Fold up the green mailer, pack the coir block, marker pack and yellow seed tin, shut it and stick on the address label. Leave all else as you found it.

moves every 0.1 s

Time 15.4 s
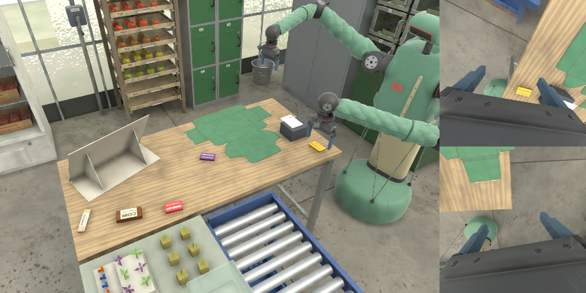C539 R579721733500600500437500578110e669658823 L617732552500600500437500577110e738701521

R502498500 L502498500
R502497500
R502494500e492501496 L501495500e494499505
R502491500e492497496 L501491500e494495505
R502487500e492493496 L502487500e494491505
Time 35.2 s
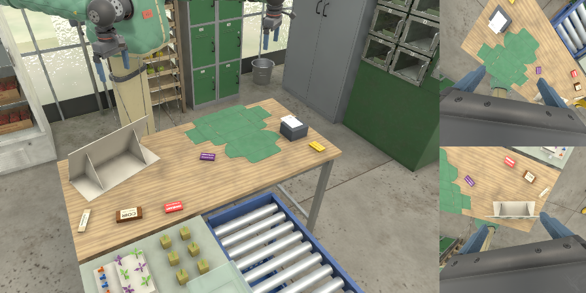C539 R404631525500600500450500414110e287567578 L560642624500600500450500413110e546611749

B499494503
B499496502
hold
hold
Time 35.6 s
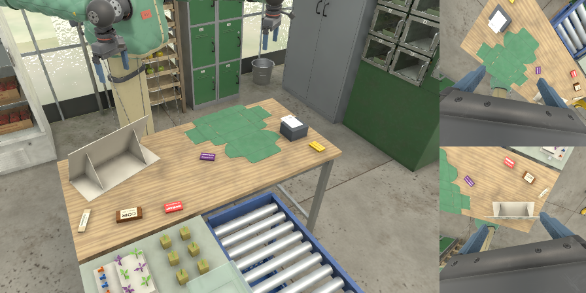C539 R404631524500600500450500413110e287567576 L559642624500600500450500413110e545611749

hold
R499499502
R498500502
R497501502500501500500
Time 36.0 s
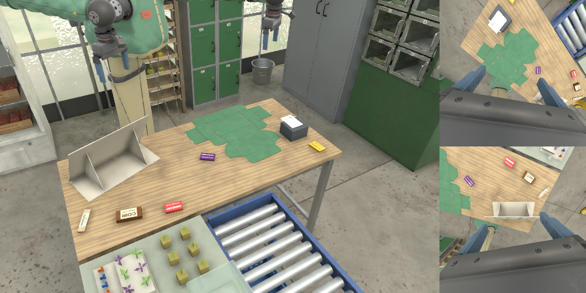C539 R404631524500600500450500413110e287568576 L559642624500600500450500413110e545611749

R497502503
R498505504501502500500e506513490
R498507505501503499500e505517489
R497510505501503499500e504518490
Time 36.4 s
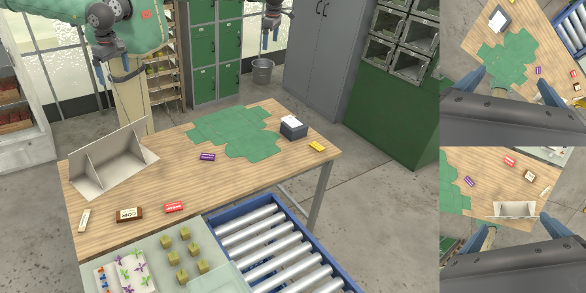C539 R403634524500600502447502415110e286570576 L559642624500600500450500413110e545611749

R497512506501503500500e503519490
R498514508502504500500e504523488
R498516509502505499500e504524488
R499519510502505499500e503527488
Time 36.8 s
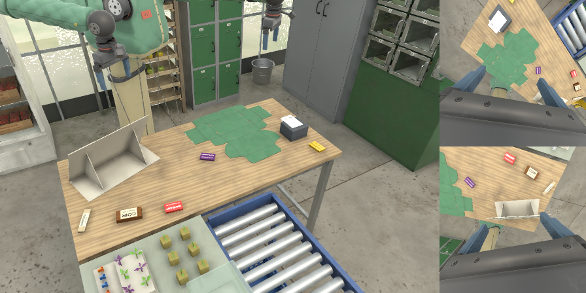C539 R402641527501600504443504418110e284575575 L559642624500600500450500413110e545611749

R500521511502505500500e503530487
R501522512503505500500e504533486
R503523514503505499500e505534486
R505525516503506499500e505536486
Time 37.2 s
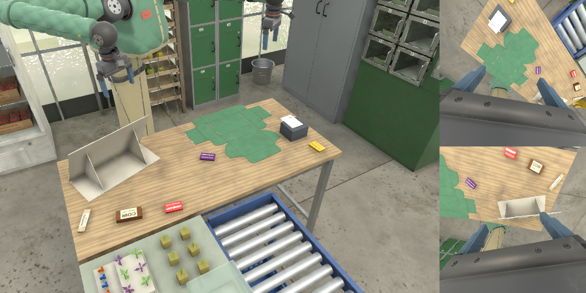C539 R403651531503600508437508423110e283583573 L559642624500600500450500413110e545611749

R507525518503506500500e506539485
R509526520503506500500e507541485
R511526522503505499500e510542485
R513525524503505499500e513540485
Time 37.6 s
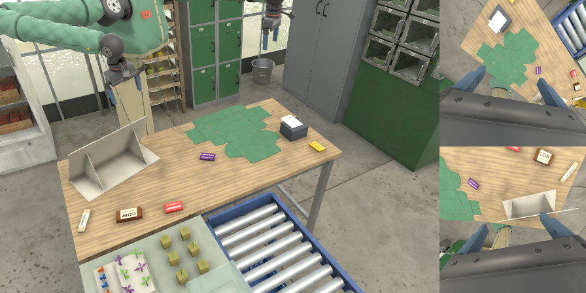C539 R407663538504599512430511429110e283594570 L559642624500600500450500413110e545611749

R516526526503505500500e514543484
R518526529503505500500e517542484
R520524530503505500500e521539484
R521522532504504500500e521537484
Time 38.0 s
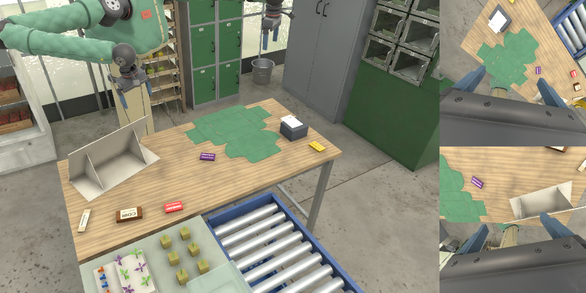C539 R415674549505599516425515435110e287607565 L559642624500600500450500413110e545611749

R523521534503504500500e524536485
R525520537502503500500
R524518538502503501500
R525515538502503501500
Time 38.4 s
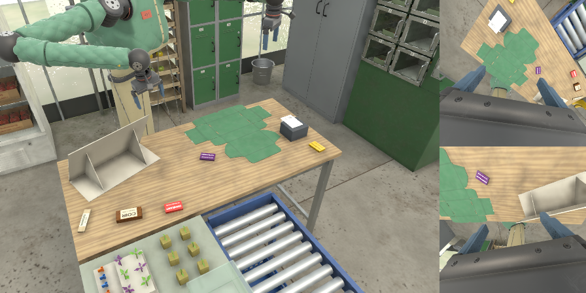C539 R425683564505598520422516439110e295618560 L559642624500600500450500413110e545611749

R526514540502503501500e532527485
R525512541e535520486
R526510543501502500500e537516486
R528511549501502501500e543520485
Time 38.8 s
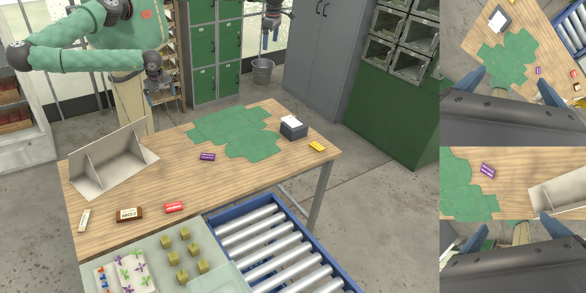C539 R434689578505598522420517442110e306626556 L559643624500600500450500413110e545611749

R528507549500502501500e546517486
R523505544499501501500e541511488
R518503540499501501500e538507490
R515501538499501501500e536504491 L498498502
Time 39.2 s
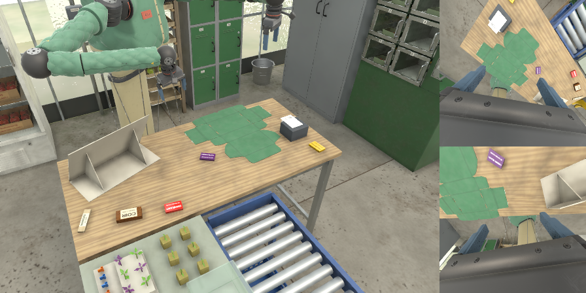C539 R444692595504598521419515444110e321630551 L559643624500600500450500413110e545611749

R514501537498501501500e539503492
R512501537e539500493
R511500535497500501500e538499493
R509499532497500501500e536495494
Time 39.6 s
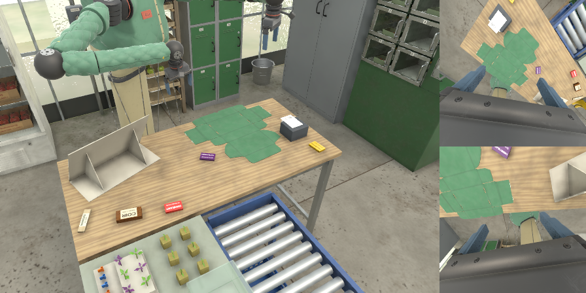C539 R450693611502598517418512444110e335629548 L559642624500600500450500413110e545611749

R508498530497501501500e535492495
R505498528497501500500e532492497
R503498526496500500500e529493497
R502498523496500501500e529490497
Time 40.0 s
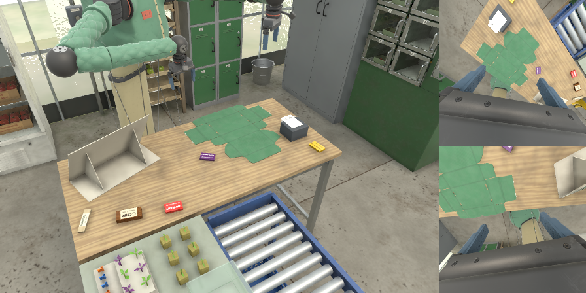C539 R453693623502599512417508445110e348625547 L559642624500600500450500413110e545611749

R501498521497501501500e529488499
R500499519497501501500e525490499
R499498517496501500500e524488500
R499498515496501500500e522489500
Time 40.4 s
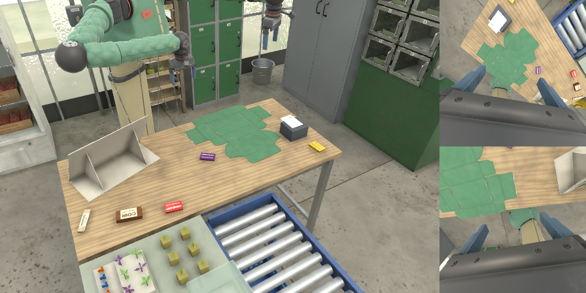C539 R453693630501600507416504445110e358620547 L559642624500600500450500413110e545611748

R499498513497500500500e519491500
R498498512497500500500e518490501 Le497502491
R498498510e516489502
R498498509498501501500e513493500
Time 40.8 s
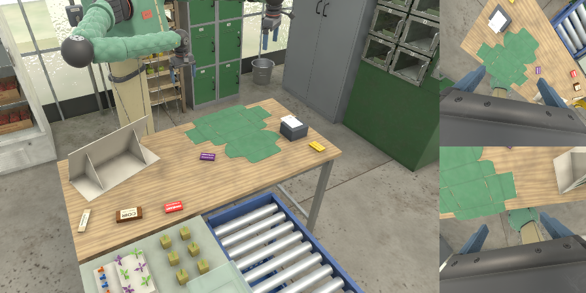C539 R453693635501600503416502445110e364615547 L559643624500600500450500413110e545611748

R498498507498501501500e511494500
R498499506e510495501
R499498505498500500500e508497500
R499498504e508497501
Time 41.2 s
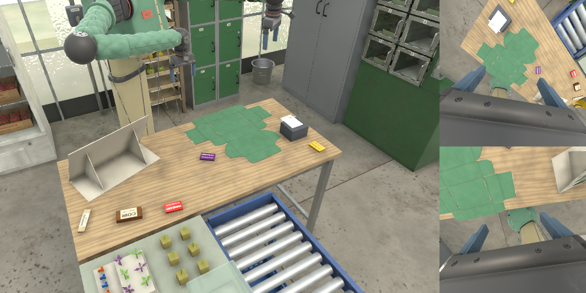C539 R452692636500600501416500446110e367612547 L559642624500600500450500413110e545611748

hold
R499498502
hold
hold
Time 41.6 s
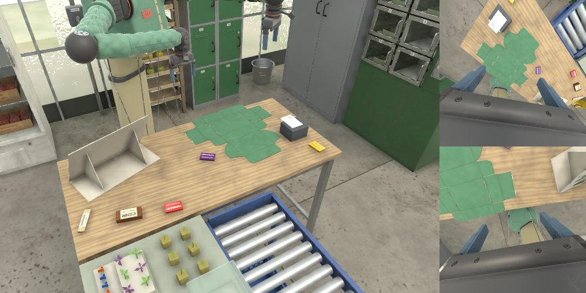C539 R452692637500600500416500446110e368611547 L559642624500600500450500413110e545610748

hold
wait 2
R499497504
hold
hold
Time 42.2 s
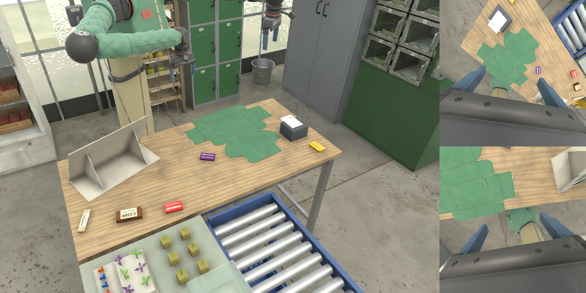C539 R452692637500600500416500446110e368611547 L559642624500600500450500413110e545610749

hold
R509509504 L495508510500498500496
R519521506 L490520519500495500489
R531535509 L487533531500492500500
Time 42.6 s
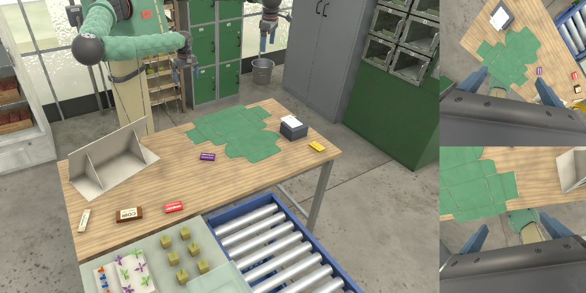C539 R457698638500600500416500446110e374614548 L556648628500600500455500411099e546613753

R539543511 L483540538500490500489
R542548512e553524513 L480546542500489500500
R542548512e550524514 L479546541500489500493
R543549511e550527517 L477547541500488501500
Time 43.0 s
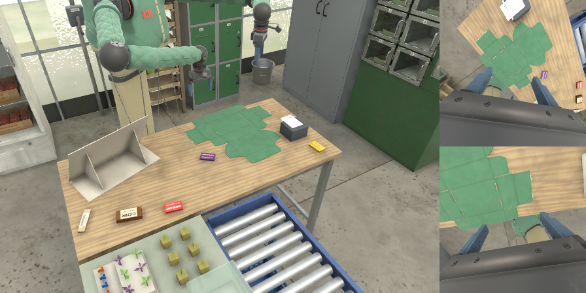C539 R473716642499600500416499446110e394623552 L549666643501600500467501405084e549624769

R541548510e547529519 L477545540500488501492
R542549510499500500500 L477546541500489500500
R542549511 L478546541500489500492
R544550512e544534526 L479547542500488500500
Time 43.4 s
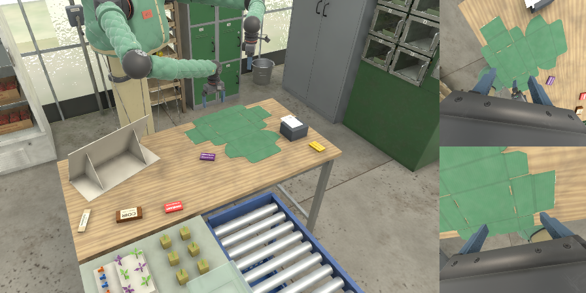C539 R493740647498600499416498446110e413635561 L539688662501600500486500401068e549636786

R543549511e542531528 L479547542500488501493
R538550510e537532528 L479547541500489501500
R533552508e532534528 L478548542500489500492
R521544505 L478547541500489500500
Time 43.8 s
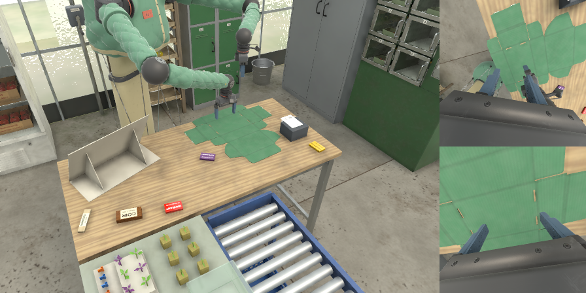C539 R509762651498600499416498446110e428648572 L531709679500600500503500400053e547647802

R509532502 L477546539500488500490
R501517500 L475549535500487500500
R499506499 L472551531500486500489
L471551524500485500500
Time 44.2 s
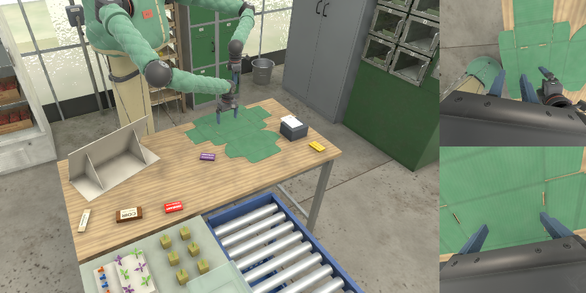C539 R510769651499600499416498446110e430653575 L522727692500600500520500402032e541657816

L470553519500484500487
L467554513501482500500
L465554507500481500489
L465553504500481500500
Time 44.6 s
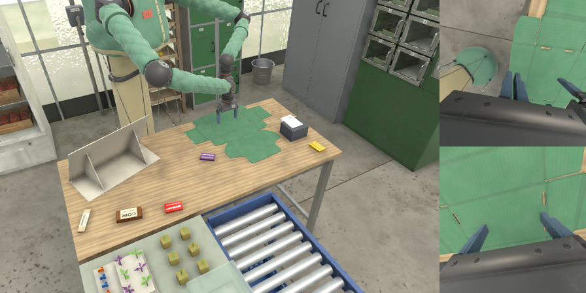C539 R510769651499600499416499446110e430654575 L507753699500600500547500412005e535671819

L466552505500482500495
R498498500 L472541503500486499500
L480528502500490499500
L488514501500494500500
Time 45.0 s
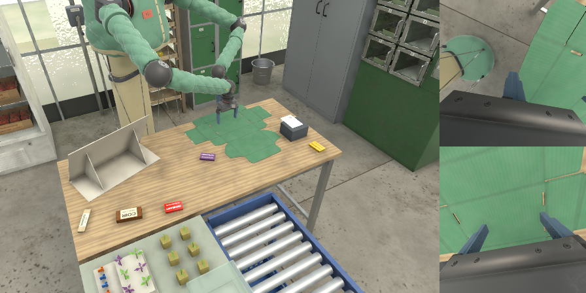C539 R510769651499600499416499446110e430653575 L497769700500600500563500422000e529684818

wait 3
L499499500
hold
R498498499 L498498500
R498498498
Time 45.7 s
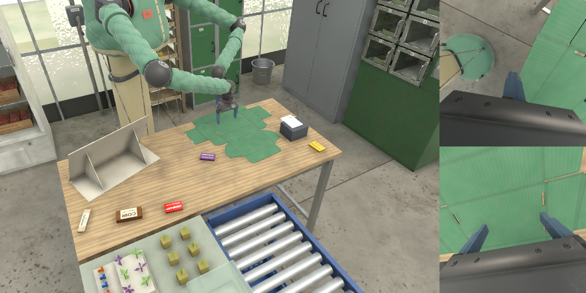C539 R510769651499600499416499446110e430653575 L496770700500600500564500423000e528685818

hold
hold
hold
R499509500 L498503500
R499520500 L498509499
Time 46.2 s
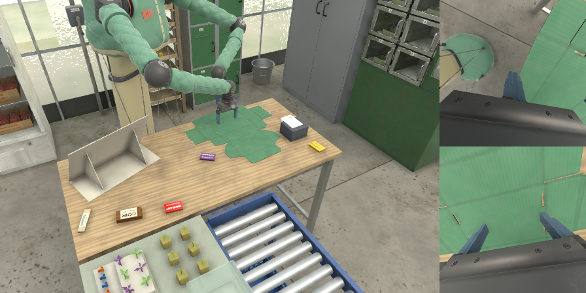C539 R510769650499600499416499446110e429654575 L496770700500600500563500423000e528686818

R498526501e506516510 L499514499
R497525500500501500500 L499516499
R496520501 L499514500
R494516501 L499510500
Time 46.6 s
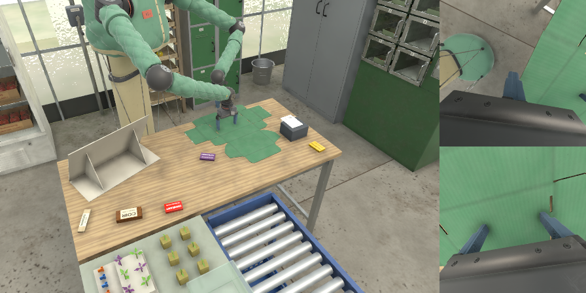C539 R510779650499600499415498447110e430660577 L496776699500600500563500423000e527688817

R494512501 L500505500
R494512501
hold
hold
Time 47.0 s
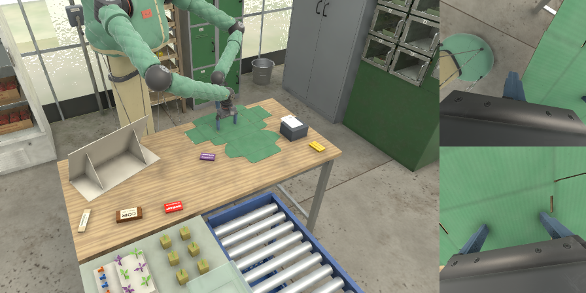C539 R510780650500600499415500447109e430660577 L496778699500600500563500423000e527689816

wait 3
L499498500
hold
L499498500
hold
hold
R494514500 L501502497
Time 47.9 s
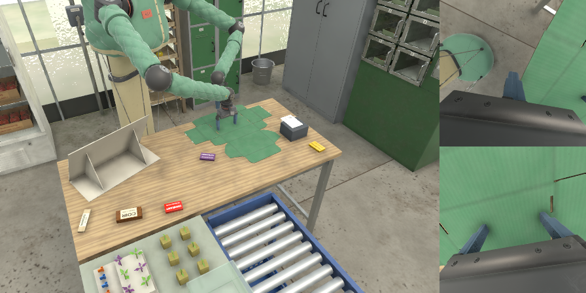C539 R510780650500600499415500447109e430660577 L496778699500600500563500423000e527689816

R495515500 L503506495
L503505493
L504501492
hold
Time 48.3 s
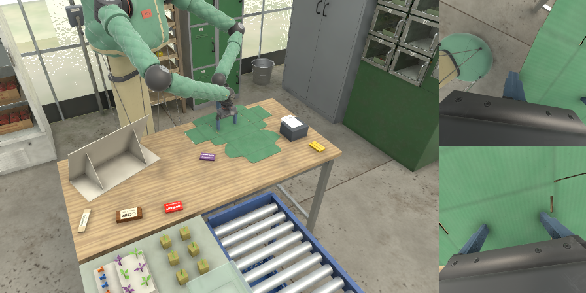C539 R510780650500600500415500447109e430660577 L498780697500600501563501423000e527690814

L501498498499500501500
L501497498495500506500
L500496498490500513500
L500495498485501517500
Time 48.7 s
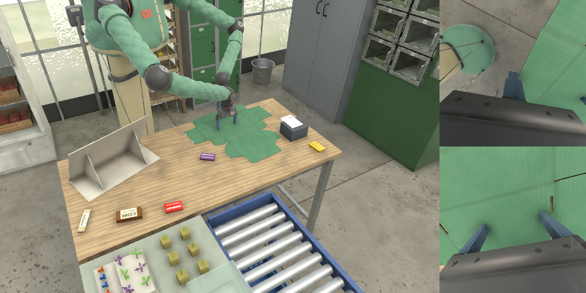C539 R510780650500600500415500447109e430660577 L498780697487599492563502422000e526689818

L501494498480502517500e494493533
L503494497477505509500
L503494496476507500500
L503493496476507492500
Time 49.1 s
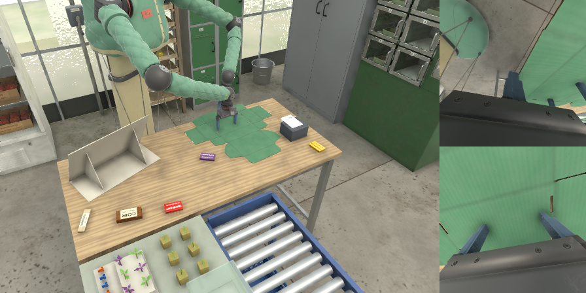C539 R510780650500600500415500447109e429660577 L498778696475590464556483419000e523687833

L503492495477506488500
L503489495482503489500
L504486494489501492500
L507481491497500497500
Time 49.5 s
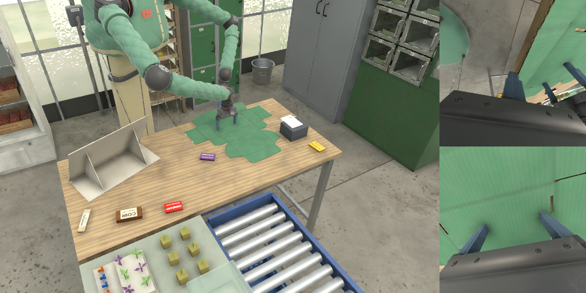C539 R510780650500600500415500447109e430660577 L499774695484583447549460423000e518687842

L512477488503500501500
L518478486508499504500
L523482486513499506500
L526488487516498506500
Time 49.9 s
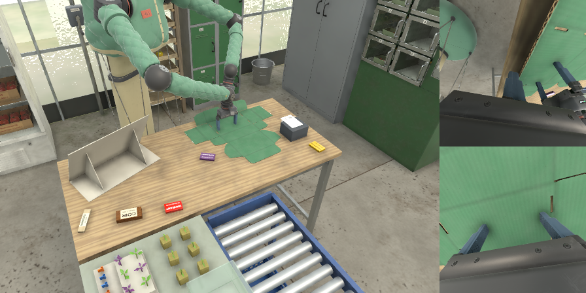C539 R510780650500600500415500448109e430661577 L506766690477588459551475418000e524683835

L527490489518498505500
L527493491518499505500e520489460
L528495491516499504500
L530498491511499502500
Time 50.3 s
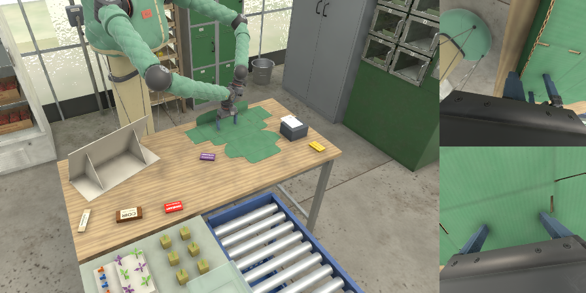C539 R510780650500600500415500448109e430660577 L517765687471594480553498415000e532679821

L529502492
L528507492
L525512491
L521517489
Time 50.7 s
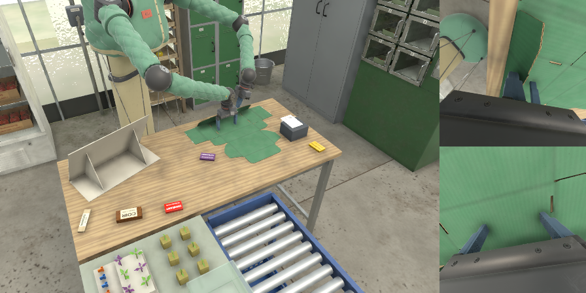C539 R510780650500600499415500448109e430660577 L528768683470594481553500415000e533679814

L514517491
L506503501
L499489512
L492483526499500500500
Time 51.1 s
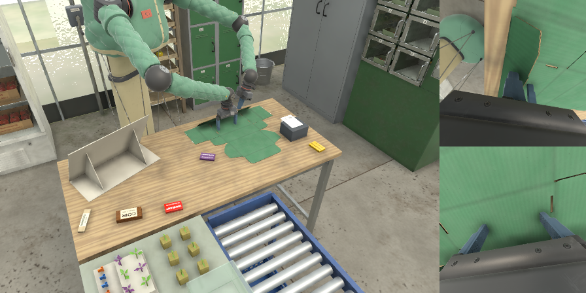C539 R510780650500600500415500448109e430660578 L529768684470594481553500415000e533679813

L484482539498500503500
L484490550498500504500
L490499554498500503500
L509507550498500503500
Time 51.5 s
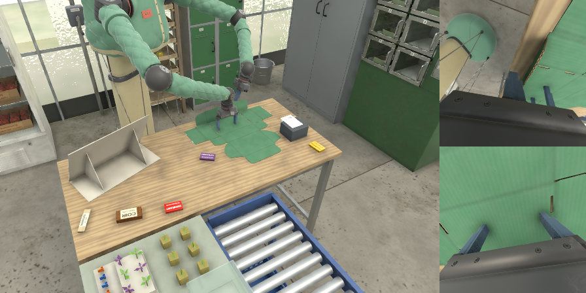C539 R510780650500600499415500448109e430660577 L524765705466592478553499415000e529675833

L527511537498500503500
L530511525499500503500e498496509
L523507515
L513503507
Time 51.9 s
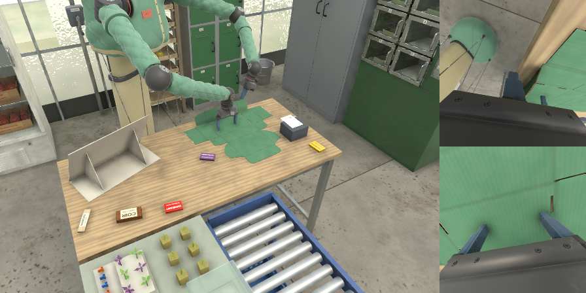C539 R510780650500600500415500448109e429660577 L536770715463590477553500415000e527672841

L503500502500500500500
L499499500
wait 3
L499499499
hold
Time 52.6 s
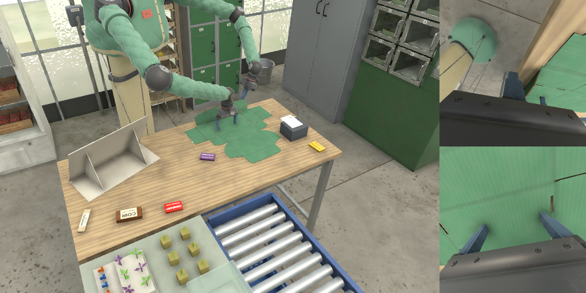C539 R510780650500600499415500448109e429660577 L536770715463590476553500415000e527672841

L499499499
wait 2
R494516500 L497507489
R495516499 L497515478
L505516469500501500500
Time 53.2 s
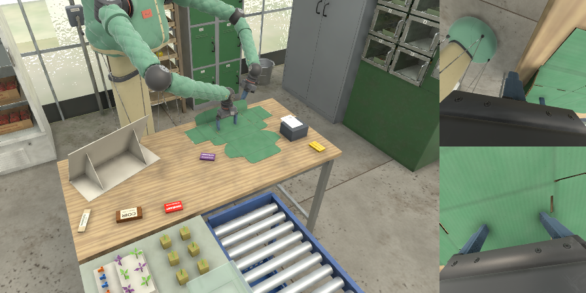C539 R510780650500600500415500448109e429660577 L536773711463590476553500415000e528675837

L516511467
L520500464501500498500
L517490461503500495500
L505486458503500494500
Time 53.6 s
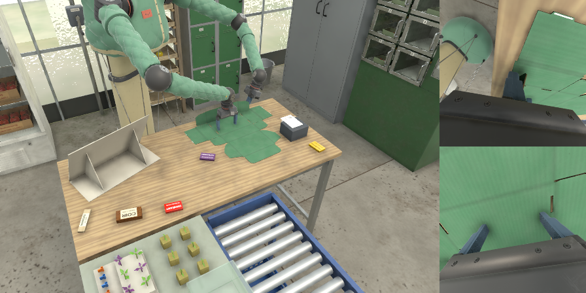C539 R510780650500600500415500448109e429660577 L543774696465591478553500415000e531679822

L491489458503500495500
L476494462503500496500
L467499470502500496500
L460505482501500497500
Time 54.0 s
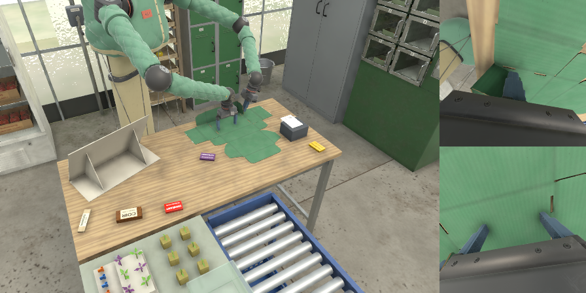C539 R510780650500600500415500448109e430660577 L535772680471594482553500415000e533680809

L457509494e497508492
L462510506
L473507510
L495501503
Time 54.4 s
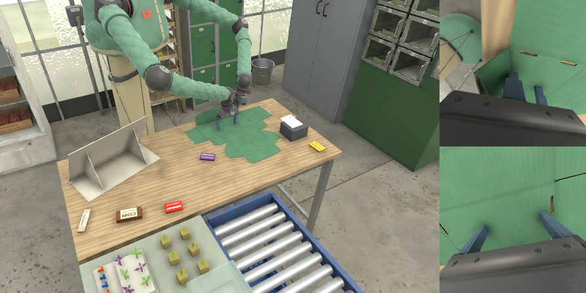C539 R510780650500600500415500448109e430660577 L521775680472595482553499415000e532682810

L517494493
L537489494
L550489504
L558492514501500498500
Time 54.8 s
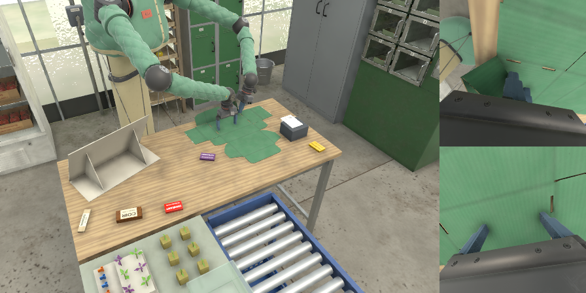C539 R510780650500600500415500448109e430660577 L531773680472594482553500415000e534680809

L561498517504500494500
L560503503507502489500
L558505483508504486500
L549505464508506485500
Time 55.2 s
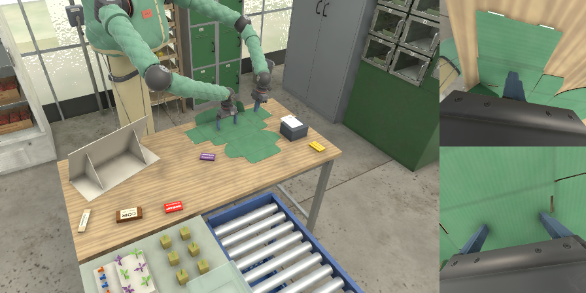C539 R510780650500600500415500448109e429660577 L559774682484598490550500413000e537675801

L542505454507507486500
L529504458505506489500
L521502468504505492500
L510500485
